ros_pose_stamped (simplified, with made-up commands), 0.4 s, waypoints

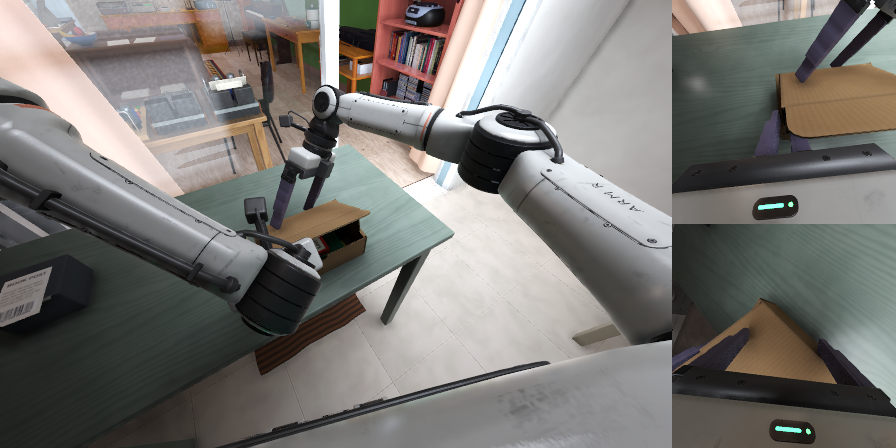R 548 5 898, -20 43 -88, 70 -57 -44, 128. L 411 63 914, 64 19 -74, 32 -95 3, 16. Base. Head -12 49. Camera 146 -17 1301, 65 -14 -75, -21 -98 0
right_pose: {position: {x: 0.5476, y: 0.0053, z: 0.8978}, orientation: {x: -0.886, y: -0.395, z: 0.006, w: 0.244}}
right_gripper: {position: 0.1280}
left_pose: {position: {x: 0.4114, y: 0.0631, z: 0.9145}, orientation: {x: -0.921, y: -0.155, z: -0.356, w: 0.042}}
left_gripper: {position: 0.0159}
base: {forward: 0.0000, left: 0.0000, turn_left: 0.000}
head: {pan: -0.209, tilt: 0.849}

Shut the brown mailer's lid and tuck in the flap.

right_pose: {position: {x: 0.5477, y: 0.0036, z: 0.8936}, orientation: {x: -0.889, y: -0.394, z: 0.006, w: 0.235}}
right_gripper: {position: 0.1275}
left_pose: {position: {x: 0.3788, y: 0.0770, z: 0.9516}, orientation: {x: -0.957, y: -0.144, z: -0.251, w: 0.025}}
left_gripper: {position: 0.0000}
base: {forward: 0.0001, left: 0.0001, turn_left: 0.000}
head: {pan: -0.211, tilt: 0.849}
